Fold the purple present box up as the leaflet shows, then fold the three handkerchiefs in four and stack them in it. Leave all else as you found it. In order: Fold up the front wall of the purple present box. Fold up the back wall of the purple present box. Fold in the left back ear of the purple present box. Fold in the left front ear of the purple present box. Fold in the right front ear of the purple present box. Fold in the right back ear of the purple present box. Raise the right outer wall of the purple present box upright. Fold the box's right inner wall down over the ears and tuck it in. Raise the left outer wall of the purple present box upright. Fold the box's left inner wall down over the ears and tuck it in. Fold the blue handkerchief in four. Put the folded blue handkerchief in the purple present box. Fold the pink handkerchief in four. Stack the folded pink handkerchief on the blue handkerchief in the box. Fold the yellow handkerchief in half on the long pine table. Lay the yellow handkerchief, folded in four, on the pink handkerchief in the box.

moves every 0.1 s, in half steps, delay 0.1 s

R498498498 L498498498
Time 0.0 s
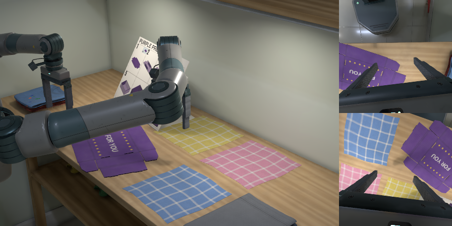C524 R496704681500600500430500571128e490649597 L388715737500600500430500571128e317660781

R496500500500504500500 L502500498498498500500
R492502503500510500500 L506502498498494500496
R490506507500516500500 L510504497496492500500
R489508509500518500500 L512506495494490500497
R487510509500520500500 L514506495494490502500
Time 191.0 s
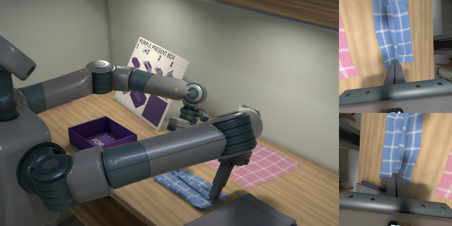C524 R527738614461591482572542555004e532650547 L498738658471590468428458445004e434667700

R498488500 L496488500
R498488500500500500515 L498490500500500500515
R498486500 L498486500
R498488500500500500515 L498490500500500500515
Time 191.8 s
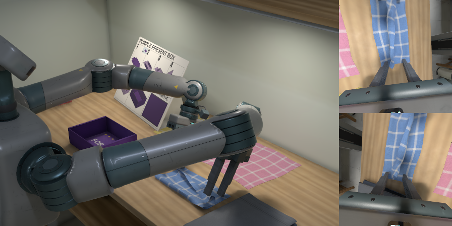C524 R527735614461590482572542555050e532649547 L498735658471590468428457445050e434665700

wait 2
L498496500
hold
R498496498
L496498498
hold
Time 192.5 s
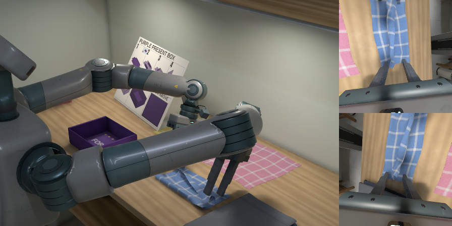C524 R527735614461590482572542555050e532648547 L498735658471590468428457445050e434665700

hold
hold
R496500500504500496503 L498500500504500494503
R494502500507500489506 L498502500507500489506
R492502503513500483500 L498502498513500483500
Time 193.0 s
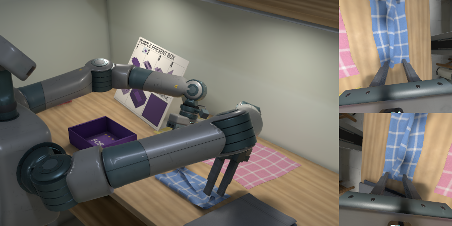C524 R527735614461590482572542555052e532648547 L498735658472590468428458445051e434665700

R490502505516500477504 L498502498516500477504
R488502505520500473500 L500504498520500473500
R490504507524500468505e497472456 L502504500522500468505
R490504507526500466500e495470456 L504504500524500466500
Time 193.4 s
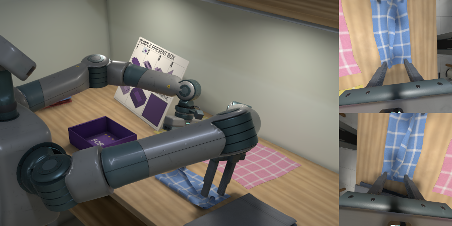C524 R526736614472595489576529558060e532645541 L498736658482595476424471442060e430662704

R493504509526500466503e493470458 L504502502526500466503e473464518
R493504509524500470500e494474464 L504500500524500468500
R493502509522500472500e496484470 L504500502520500471500
R495502508518500477500e497486478 L504500502516500475500
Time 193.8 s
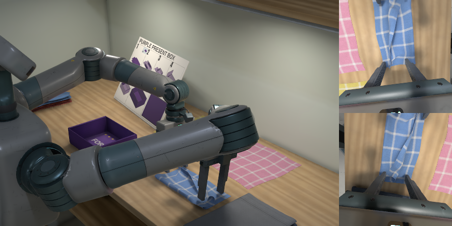C524 R525737615490599502580507560068e531640534 L499737658499599489420493440068e426656707

R497502508515500481500 L502500502513500481500
R503502508509500487500 L504500504509500487500
R507502510506500494503 L506500506506500494503
R513500513 L509502509
